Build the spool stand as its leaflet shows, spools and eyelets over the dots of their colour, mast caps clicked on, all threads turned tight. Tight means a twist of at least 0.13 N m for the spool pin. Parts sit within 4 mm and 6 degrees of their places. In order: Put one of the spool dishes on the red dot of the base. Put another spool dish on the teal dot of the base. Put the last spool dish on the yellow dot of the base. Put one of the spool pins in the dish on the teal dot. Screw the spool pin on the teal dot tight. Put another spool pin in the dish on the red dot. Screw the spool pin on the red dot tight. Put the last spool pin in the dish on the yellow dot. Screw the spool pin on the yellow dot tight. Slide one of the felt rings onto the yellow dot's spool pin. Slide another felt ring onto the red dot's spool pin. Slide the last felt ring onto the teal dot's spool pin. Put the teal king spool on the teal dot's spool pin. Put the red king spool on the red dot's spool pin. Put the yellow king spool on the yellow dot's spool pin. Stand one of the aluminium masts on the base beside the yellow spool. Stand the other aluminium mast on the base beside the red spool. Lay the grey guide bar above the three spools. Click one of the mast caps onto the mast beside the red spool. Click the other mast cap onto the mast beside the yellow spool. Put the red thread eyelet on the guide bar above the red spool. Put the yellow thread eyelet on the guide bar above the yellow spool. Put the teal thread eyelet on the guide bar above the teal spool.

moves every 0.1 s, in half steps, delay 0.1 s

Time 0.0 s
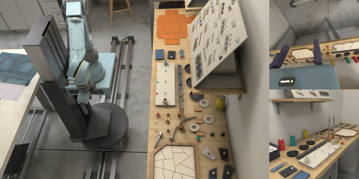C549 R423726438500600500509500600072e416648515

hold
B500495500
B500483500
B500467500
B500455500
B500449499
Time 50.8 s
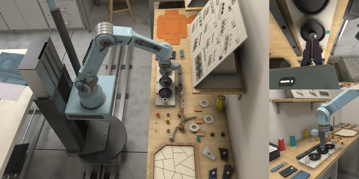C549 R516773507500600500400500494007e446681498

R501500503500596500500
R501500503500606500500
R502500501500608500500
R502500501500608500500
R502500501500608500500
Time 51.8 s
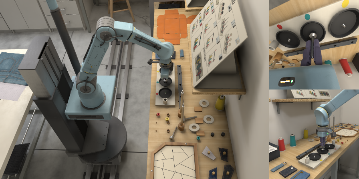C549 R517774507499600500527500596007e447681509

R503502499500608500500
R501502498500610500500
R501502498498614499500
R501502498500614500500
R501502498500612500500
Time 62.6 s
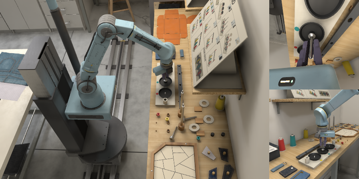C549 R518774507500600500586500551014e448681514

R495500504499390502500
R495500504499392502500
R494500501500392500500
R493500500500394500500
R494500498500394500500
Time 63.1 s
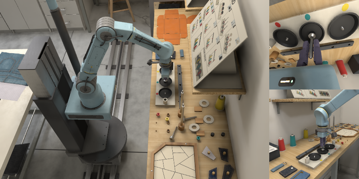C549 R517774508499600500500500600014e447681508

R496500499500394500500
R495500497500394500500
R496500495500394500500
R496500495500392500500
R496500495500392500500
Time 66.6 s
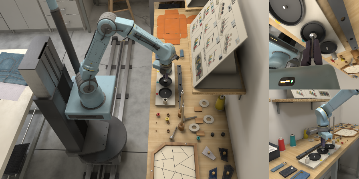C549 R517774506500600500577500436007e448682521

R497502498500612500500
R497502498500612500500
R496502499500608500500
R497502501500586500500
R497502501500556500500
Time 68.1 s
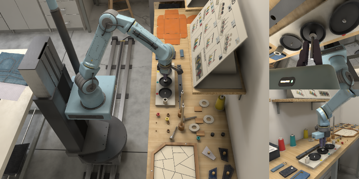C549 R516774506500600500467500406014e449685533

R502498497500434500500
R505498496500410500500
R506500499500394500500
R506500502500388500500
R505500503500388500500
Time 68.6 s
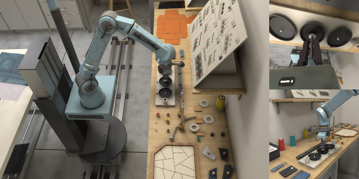C549 R517774505500600500540500408014e448683526

R505500503500388500500
R505500503500388500500
R502500504499388502500
R501500506499388502500
R500500507500388500500
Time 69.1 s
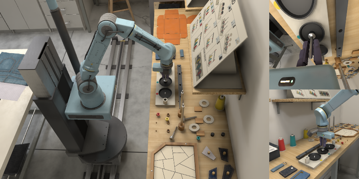C549 R518774506499600500600501491014e448682518

R498500506500388500500
R496500507500388500500
R497500505500388500500
R495500504500388500500
R493500503500394500500
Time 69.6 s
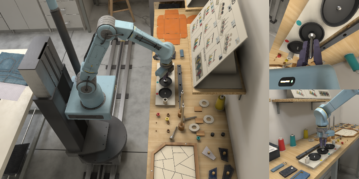C549 R518774508500600500557500582014e447681511

R494500501500394500500
R496500499500392500500
R494500498500392500500
R494500498500394500500
R495500497498394499500
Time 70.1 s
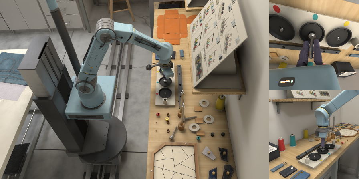C549 R516774508499600500460500592014e446681506

R495500497500392500500
R496498495500392500500
R497500493500394500500
R499500494500406500500
R502500497500430500500
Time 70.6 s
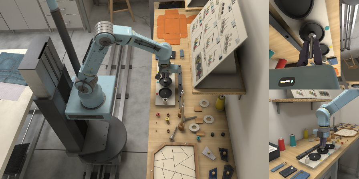C549 R515774507500600500401500516014e446681500

R504500498500460500486
R503502499500484500500
R500502500500496500500
R500500500
hold
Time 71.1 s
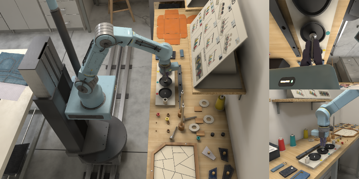C549 R516774506500600500401500489007e446681497

hold
R499500502500518500500
R499500502500548500500
R499500504500576500500
R499500504500596500500
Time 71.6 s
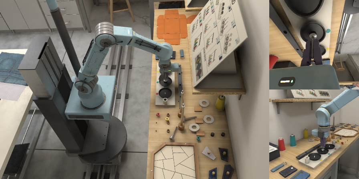C549 R516774507500600500401500513007e446681498

R502500504500604500500
R502500504500608500500
R502500504501608498500
R503500502501608498500
R503500502500608500500
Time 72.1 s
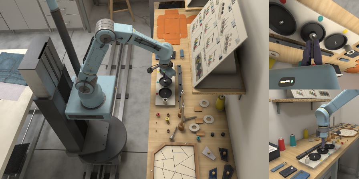C549 R516774507499600500457500590007e446681504

R504500501500608500500
R504500501500608500500
R504500501500608500500
R506500499500610500500
R504500498500608500500
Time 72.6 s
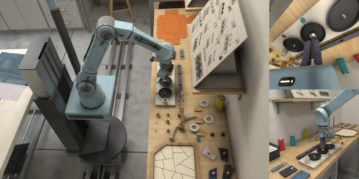C549 R517774507499600500555500584007e447681510

R504500498500606500500
R502502497500608500500
R502502497500608500500
R502502497500608500500
R501502496500608500500
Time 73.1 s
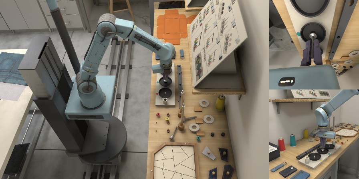C549 R518774507500600500600500497007e448682516

R501502496500608500500
R498502496500608500500
R498502496500606500500
R498502496500594500500
R498502499500570500500
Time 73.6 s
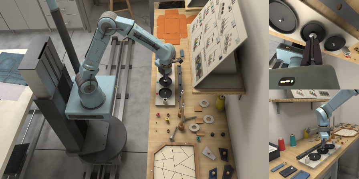C549 R517774506500600500551500414007e448683523

R498502499500542500500
R500502500500518500500
hold
hold
R500502500500500500510
hold
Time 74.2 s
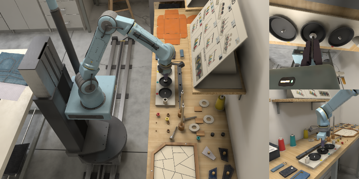C549 R517774506500600500526500404007e448683526

hold
hold
R502498497501492498513
R505494489503482492500
R509494487507466483500
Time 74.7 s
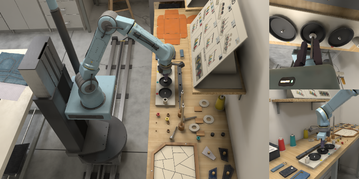C549 R517774505500600500528500404023e448683526

R510496492514448476500
R508500498517438471500
R506504502522440471500
R506506506524442475500
R505510503523446480500
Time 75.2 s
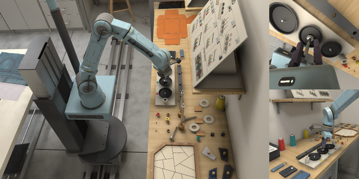C549 R519774504518597518568501427030e444680514

R502528504516462487500
R499544502509478494500
R495538504504490498500
R494524501501498498470
R495510504
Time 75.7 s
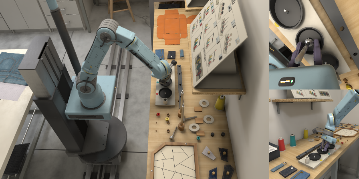C549 R519782505520591536587500451030e449682505

R499504502
hold
hold
hold
R500500500500502500500
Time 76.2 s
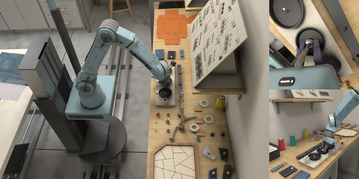C549 R519783505521591536587500451021e450682505

R500500500500514500500
R499500497500530500500
R499500497500540500500
R498500496500546500500
R498500496500548500500
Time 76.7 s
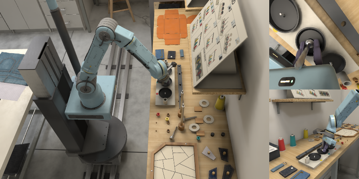C549 R519783505527591532576500436021e447681507

R495500497502548501500
R497500498502544501500
R497500498500538500500
R498500499500522500500
hold
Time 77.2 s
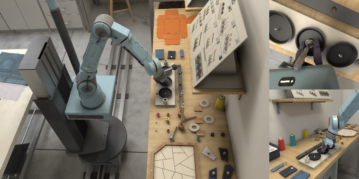C549 R518783504537591518544500410021e443679512

hold
R498500499500516500500
R497500498500532500500
R496500499500538500500
R497500501500536500500
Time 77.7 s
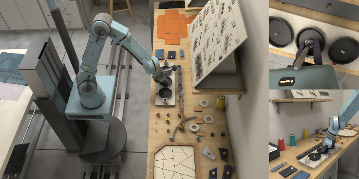C549 R517783504540591513531500405021e442679515

R499500502500522500500
R500500500
hold
hold
R500500500500502500510
R500500500500502500508
